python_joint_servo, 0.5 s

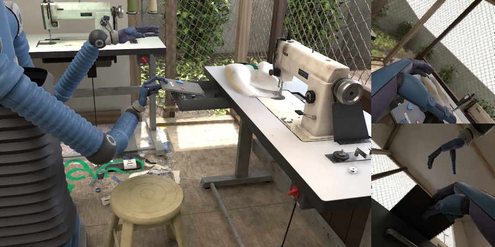R joints 50 -6 -84 69 76 88 -74, 700 310 747, 96 0 29, -29 1 96, 12, tips 15 27 144, 23 54 142, 6 54 141, -9 35 58. L joints 11 21 11 142 9 -52 106, 630 340 988, 83 -55 6, -55 -83 -3, 116, tips 15 27 139, 23 -111 142, 6 -111 142, -11 -111 137. Torso joints 239. Camera 416 -1348 1345, 20 88 -43, 98 -21 3
right.servo_j([0.865, -0.102, -1.465, 1.203, 1.320, 1.529, -1.297])
right.gripper.move(0.012)
right.move_thumb(0.015, 0.027, 0.144)
right.move_index(0.023, 0.054, 0.142)
right.move_middle(0.006, 0.054, 0.141)
right.move_ring(-0.009, 0.035, 0.058)
left.servo_j([0.189, 0.373, 0.193, 2.484, 0.163, -0.915, 1.854])
left.gripper.move(0.116)
left.move_thumb(0.015, 0.027, 0.139)
left.move_index(0.023, -0.111, 0.142)
left.move_middle(0.006, -0.111, 0.142)
left.move_ring(-0.011, -0.111, 0.137)
torso.move(0.239)

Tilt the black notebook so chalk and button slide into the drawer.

right.servo_j([0.895, -0.084, -1.492, 1.268, 1.455, 1.511, -1.360])
right.gripper.move(0.000)
right.move_thumb(0.018, 0.051, 0.143)
right.move_index(0.021, 0.044, 0.138)
right.move_middle(0.006, 0.045, 0.136)
left.servo_j([0.190, 0.373, 0.194, 2.485, 0.163, -0.916, 1.854])
